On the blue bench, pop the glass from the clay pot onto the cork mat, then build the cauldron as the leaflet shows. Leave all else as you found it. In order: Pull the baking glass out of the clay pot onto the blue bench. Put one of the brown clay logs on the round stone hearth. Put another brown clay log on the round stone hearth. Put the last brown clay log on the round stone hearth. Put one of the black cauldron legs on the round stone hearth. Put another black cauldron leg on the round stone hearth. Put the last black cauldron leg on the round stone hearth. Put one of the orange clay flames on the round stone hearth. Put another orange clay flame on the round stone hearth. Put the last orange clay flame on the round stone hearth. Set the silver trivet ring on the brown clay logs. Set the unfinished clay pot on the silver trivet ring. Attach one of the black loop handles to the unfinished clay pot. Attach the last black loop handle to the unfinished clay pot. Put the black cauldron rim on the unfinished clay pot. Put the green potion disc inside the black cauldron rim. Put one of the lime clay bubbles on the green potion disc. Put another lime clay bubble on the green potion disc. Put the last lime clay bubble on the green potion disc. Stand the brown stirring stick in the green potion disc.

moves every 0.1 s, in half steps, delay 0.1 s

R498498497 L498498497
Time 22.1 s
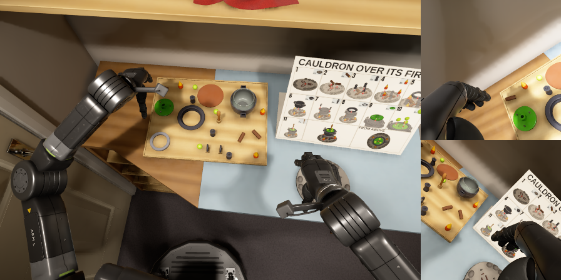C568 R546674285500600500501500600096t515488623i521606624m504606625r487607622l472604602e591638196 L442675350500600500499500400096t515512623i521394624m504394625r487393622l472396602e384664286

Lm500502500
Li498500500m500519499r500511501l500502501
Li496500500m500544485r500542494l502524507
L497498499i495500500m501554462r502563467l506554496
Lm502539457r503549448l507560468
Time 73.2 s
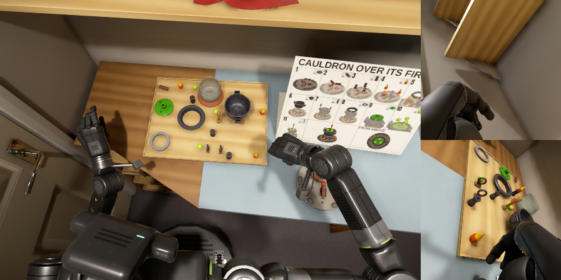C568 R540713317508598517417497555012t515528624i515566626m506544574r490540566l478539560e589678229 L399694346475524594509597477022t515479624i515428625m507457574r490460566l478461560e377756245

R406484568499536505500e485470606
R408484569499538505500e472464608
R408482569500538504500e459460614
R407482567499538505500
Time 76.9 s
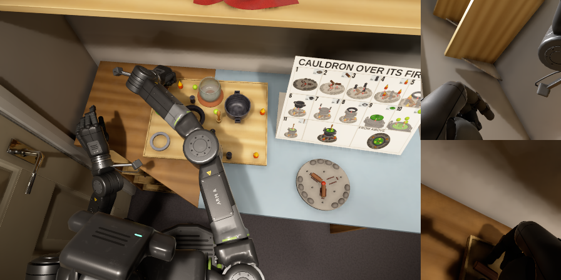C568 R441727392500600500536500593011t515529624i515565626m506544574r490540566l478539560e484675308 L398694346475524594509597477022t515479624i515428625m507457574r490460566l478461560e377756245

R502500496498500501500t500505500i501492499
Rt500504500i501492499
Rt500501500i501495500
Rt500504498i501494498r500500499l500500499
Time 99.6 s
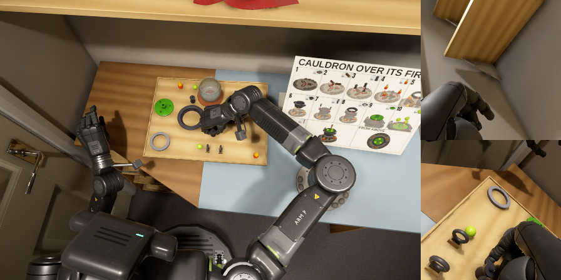C568 R489724343501600500400501501005t515532624i516560626m507543574r490540566l479539559e563673288 L399694346475524594509597477022t515479624i515428625m507457574r490460566l478461560e377756245

Rt500505499i500494498
Rt500511497i501489496m500500497r500500498l501500498
Rt501515495i502486494r500500497
Rm500500497l501500497
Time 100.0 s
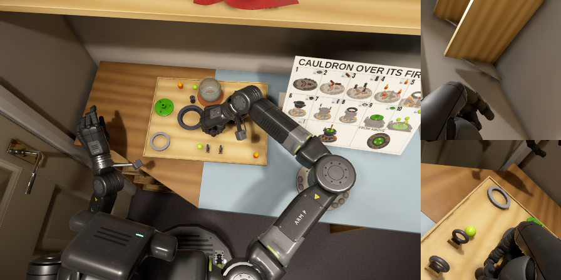C568 R489724343501600500400501501003t515532625i516558626m507544573r490540565l479539559e563673288 L399694346475524594509597477022t515479624i515428625m507457574r490460566l478461560e377756245

Rt502516495i503485495m500500497r500500497
Rm500500497r500500497l501500497
Rm500500497
Rm500500497r499500497l500500498
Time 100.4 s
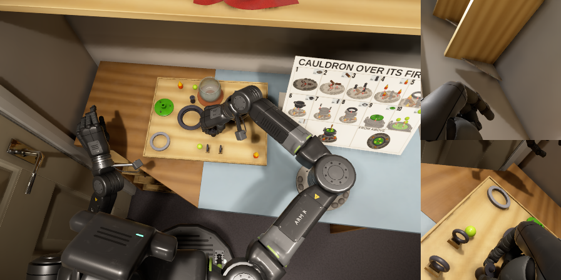C568 R489724343501600500400501501002t515533624i517558626m507544569r491540561l480539555e563673288 L399694346475524594509597477022t515479624i515428625m507457574r490460566l478461560e377756245

Rm500500497l500500498
R499488498
R502478496m500500497r500501498l500501498
R527470487
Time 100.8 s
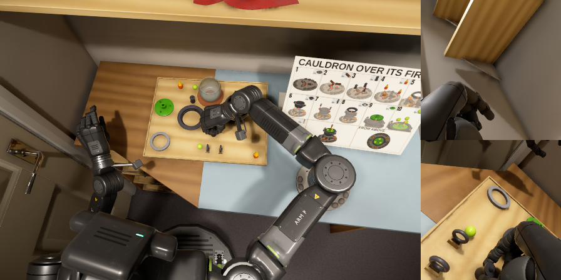C568 R489723343500600500400500501002t515533624i517558626m507544565r490540558l479539553e563672288 L399694346475524594509597477022t515479624i515428625m507457574r490460566l478461560e377756245

R558470476499502498500
R583476468500504500500m500501499r500501499l500501499
R594484462e554500434
R597492460500502500500e551500429
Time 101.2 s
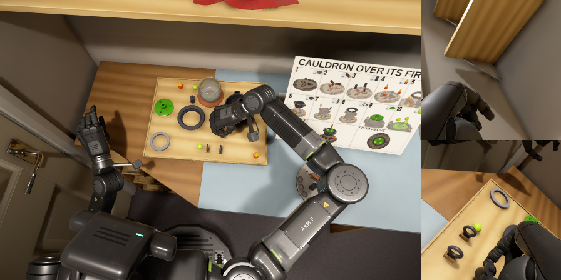C568 R499718339501600500400501502002t515533624i517558626m507544563r490541557l479540552e570672281 L398694346475524594509597477022t515479624i515428625m507457574r490460566l478461560e377756245

R598494462499504498500i501485494r500502499l500501500e545504430
R598496462499504498500e541508428
R597498460500504500500e537510428
R597498460500504500500e530510432
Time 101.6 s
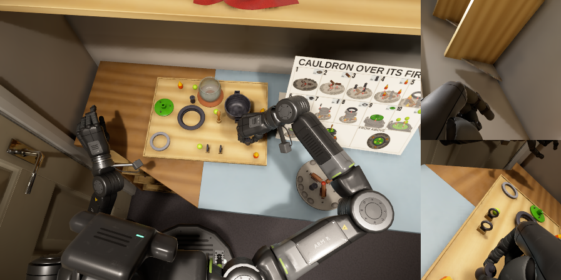C568 R521718331501600500400501505003t515533624i516558626m507545563r490543556l478542551e580672265 L399694346475524594509597477022t515479624i515428625m507457574r490460566l478461560e377756245

R595498461497504499500
R595498461497506499500
R598500462499506498500
R598500462500504500500
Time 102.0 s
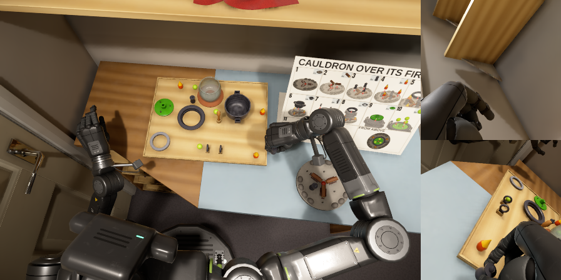C568 R544718321500600499400500509003t515533624i516558626m507545563r490543556l478542551e587675247 L399694346475524594509597477022t515479624i515428625m507457574r490460566l478461560e377756245

R598500462500504500500
R595500461
R594502462499504498500
R582504466
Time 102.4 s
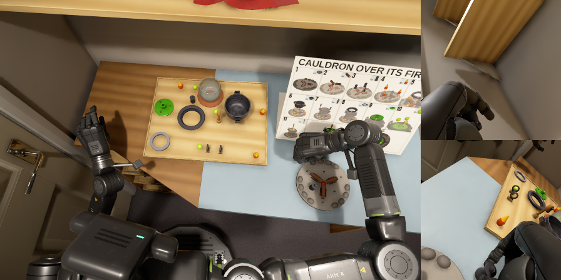C568 R565718313500600500401500512003t515533624i516558626m507545563r490543556l478542551e588677237 L399694346475524594509597477022t515479624i515428625m507457574r490460566l478461560e377756245

R568504474499502498500
R549504481
R531504486
R515502494
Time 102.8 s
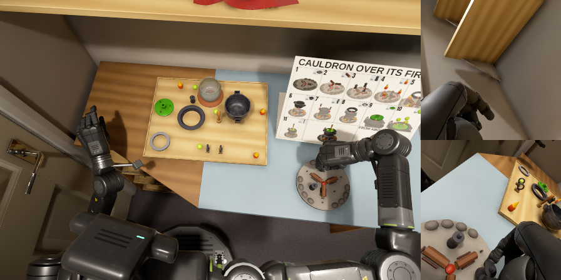C568 R579720308500600500401500513003t515533624i516558626m507545563r490543556l478542551e589677234 L399694346475524594509597477022t515479624i515428625m507457574r490460566l478461560e377756245

R503500498
hold
hold
hold
hold
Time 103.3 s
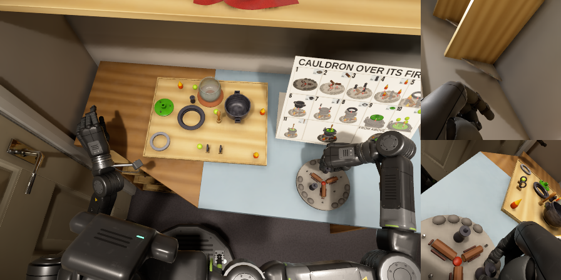C568 R580720307500600499401500513003t515533624i516558626m507545563r490543556l478542551e589677234 L399694346475524594509597477022t515479624i515428625m507457574r490460566l478461560e377756245

hold
R497496502
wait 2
R499498498
hold
R499500498499502503500
R501502497499502505500
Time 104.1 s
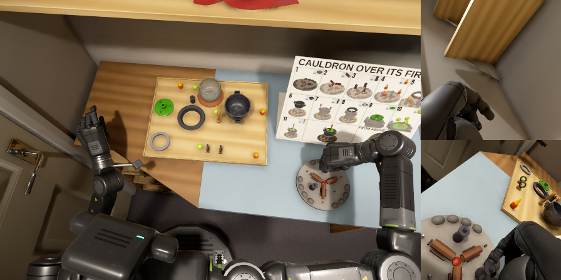C568 R580720307500600499401500513003t515533624i516558626m507545563r490543556l478542551e589677234 L399694346475524594509597477022t515479624i515428625m507457574r490460566l478461560e377756245

R502506499498500504500
R500506500
R497506499
R497506499
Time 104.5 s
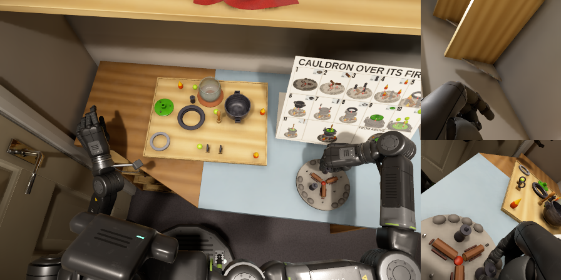C568 R581722307498600498401498514003t515533624i516558626m507545563r490543556l478542551e589677235 L399694346475524594509597477022t515479624i515428625m507457574r490460566l478461560e377756245

R499506498
R499504498
R497502499t501508498i501492498
R497500499t500499500i500499500
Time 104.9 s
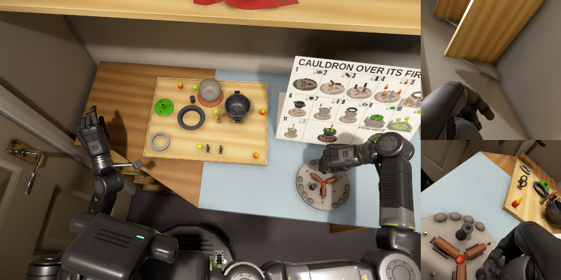C568 R581723307498600498401498514003t515533624i516558626m507545563r490543556l478542551e589677235 L399694346475524594509597477022t515479624i515428625m507457574r490460566l478461560e377756245

Ri500501500
Rt500498500i500501500
Ri500502500
Rt500498500i499503500
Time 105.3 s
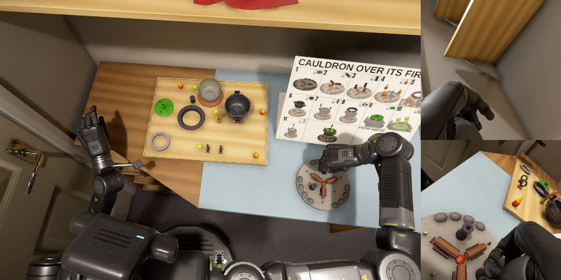C568 R580723307498600498401498514006t515531625i516559626m507545563r490543556l478542551e589677235 L399694346475524594509597477022t515479624i515428625m507457574r490460566l478461560e377756245

Rt500493500i499509499m500498503r500499504l501498502
Rm500497505l501498503
Rt500496500m500499507r500498507l500498506
Ri500502500
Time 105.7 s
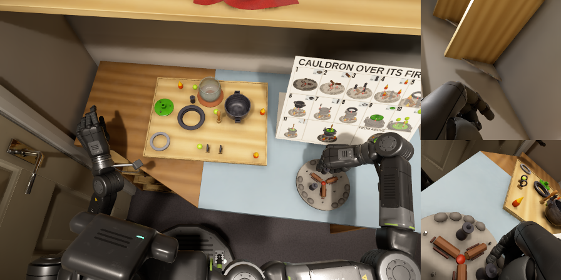C568 R581724307498600498401498514015t515525625i515568625m507542567r490542559l479540554e589677235 L399694346475524594509597477022t515479624i515428625m507457574r490460566l478461560e377756245

Rm500500503r499501503
Rm499500502r500500502l501500502
Rm499500502r500500502
Rm500500502r500499502l501500502
Rm500500502l500500501
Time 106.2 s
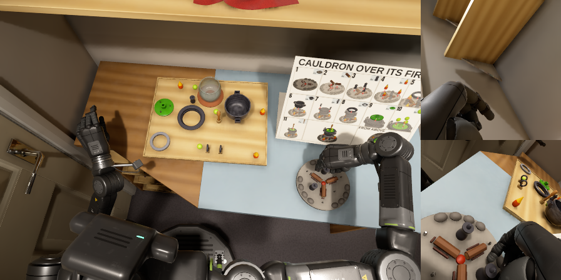C568 R581724307498600498401498514016t515524625i515569625m506542573r490541566l479539559e589677235 L399694346475524594509597477022t515479624i515428625m507457574r490460566l478461560e377756245

Rm500501502
hold
R500484500
R500460500
R483448510
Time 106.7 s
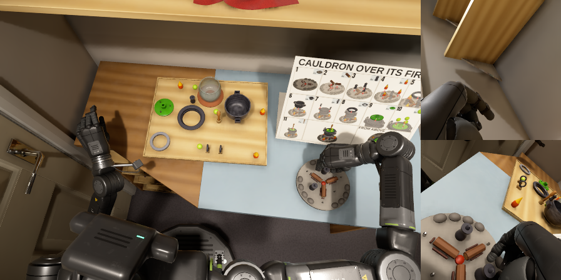C568 R581722307498600498401498514017t515524625i515569625m506543574r490541566l479539559e589677235 L399694346475524594509597477022t515479624i515428625m507457574r490460566l478461560e377756245

R454452524502502499500
R429464537503506498500t500501500i500499500
R413472546504508500500
R406478550504508500500
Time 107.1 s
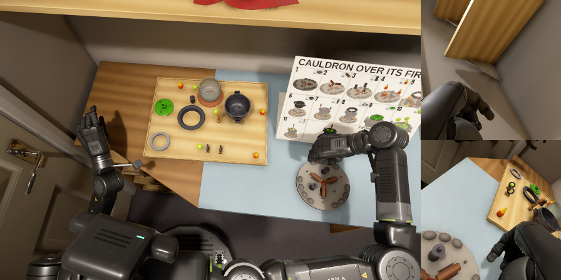C568 R570713313499600500401499517016t515525625i515569625m506543574r490541566l479539559e588676238 L399694346475524594509597477022t515479624i515428625m507457574r490460566l478461560e377756245

R401482553506508499500e494488538 Le501502502
R403482552506508499500
R403482552508510498500
R402486550508510498500
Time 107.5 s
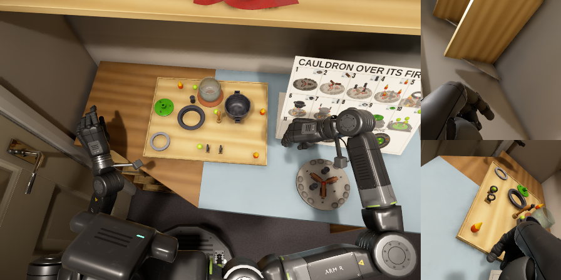C568 R548709326500600504403499523016t515525625i515569625m506543574r490541566l479539559e586674248 L399694346475524594509597477022t515479624i515428625m507457574r490460566l478461560e377756245

R402488550508510498500
R404488551508510498500e481482555
R403488552508512498500e476478558
R402486550508512498500
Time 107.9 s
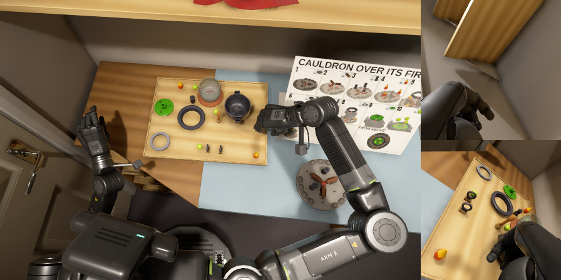C568 R530707336503600508404500530016t515525625i515569625m506543574r490541566l479539559e583672257 L399694346475524594509597477022t515479624i515428625m507457574r490460566l478461560e377756245

R400486551508510498500
R402490550508510498500
R404492551508510498500e455478565
R404492551508510498500e449476564
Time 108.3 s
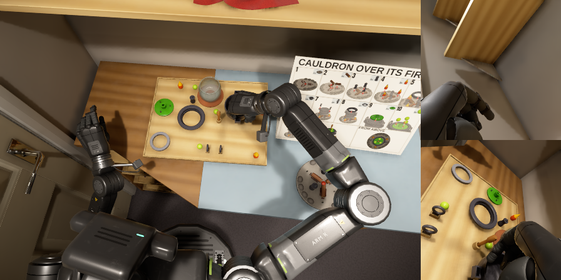C568 R507705349506599513407500538016t515525625i515569625m506543574r490541566l479539559e573666275 L399694346475524594509597477022t515479624i515428625m507457574r490460566l478461560e377756246

R403494552508510498500e439474567
R404498553507510496500
R406502554507510496500
R407508556508510498500
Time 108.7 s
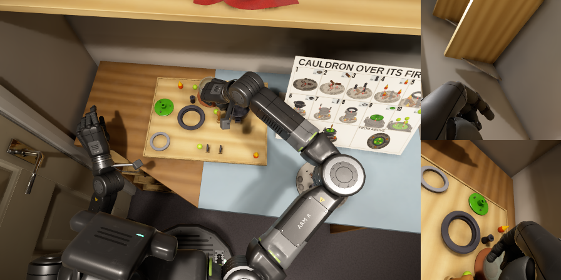C568 R487705361509598517410501544016t515525625i515569625m506543574r490541566l479539559e559662290 L399694346475524594509597477022t515479624i515428625m507457574r490460566l478461560e377757246

R409518555508508498500
R422528552506508499500e424500548
R443538542504506500500
R467538531504504500500
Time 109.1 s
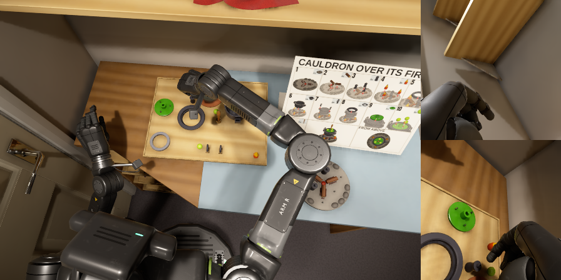C568 R470711372511597520413500549016t515525625i515569625m506543574r490541566l479539559e544662300 L398694346475524594509597477022t515479624i515428625m507457574r490460566l478461560e377756245

R488534519
R499522510502502499500
R501510502
hold
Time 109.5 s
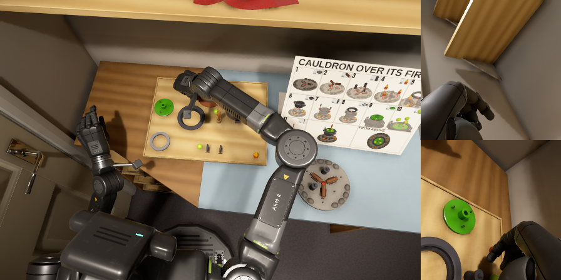C568 R468716375512597520414500550016t515525625i515569625m506543574r490541566l479539559e541665302 L398694346475524594509597477022t515479624i515428625m507457574r490460566l478461560e377756245

hold
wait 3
R503498498
hold
R501498497
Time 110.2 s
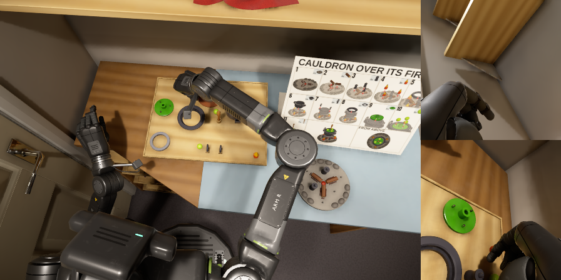C568 R469716375512597520414500550016t515525625i515569625m506543574r490541566l479539559e542665302 L398694346475524594509597477022t515479624i515428625m507457574r490460566l478461560e377756245

hold
hold
R500512500502500499500
R502528503
R503534505
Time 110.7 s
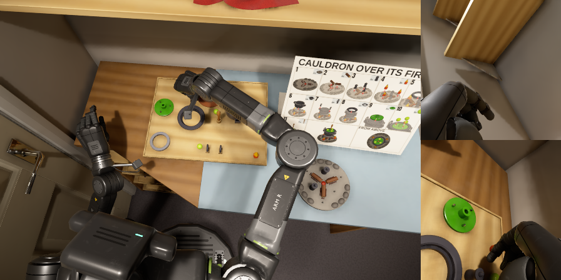C568 R469718375512597521414500550016t515525625i515569625m506543574r490541566l479539559e541666302 L398694346475524594509597477022t515479624i515428625m507457574r490460566l478461560e377756245

R503526505
R502518503
R503510501
R502506499
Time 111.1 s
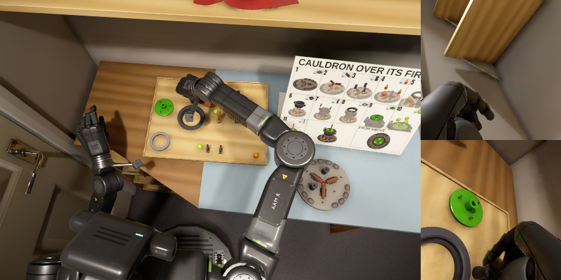C568 R469723377512597521414500550016t515525625i515569625m506543574r490541566l479539559e541669303 L398694346475524594509597477022t515479624i515428625m507457574r490460566l478461560e377756245

hold
hold
Rt500503500i500497500
Rt500506500i500495500
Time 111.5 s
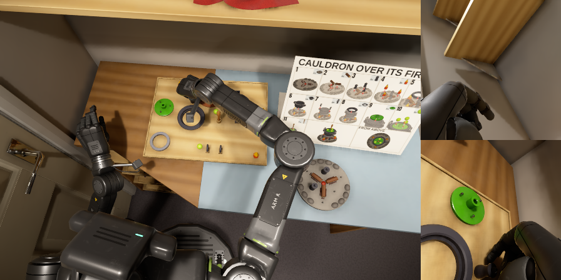C568 R470725377512597521414500550015t515525625i515568625m506543574r490541566l479539559e541669303 L398694346475524594509597477022t515479624i515428625m507457574r490460566l478461560e377756245

Ri500495500
Rt500505500i500495500
Rt500505500i500494500
Rt500505500i500494500
